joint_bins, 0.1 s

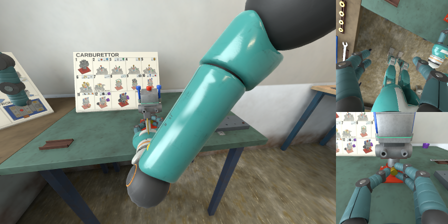R joints 91 8 -128 86 6 -94 -128, 546 1 53, 99 0 -14, 0 -100 5, 7, tips 0 -11 146, 12 13 147, -12 14 147. L joints 85 79 -66 125 -81 87 -5, 370 239 221, 0 -1 -100, 35 -94 1, 95, tips 0 56 146, 12 -55 147, -12 -56 147. Torso joints 480. Base. Head -9 29. Camera 198 -14 282, 87 -13 -48, -15 -99 0

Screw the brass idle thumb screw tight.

128 128 128 128 128 128 128 0 128 129 128 128 127 128 128 127 128 128 128 128 128 128 128 128 191 128 128 128 128 128 128 128 128 128 128 128 128 128 128 128
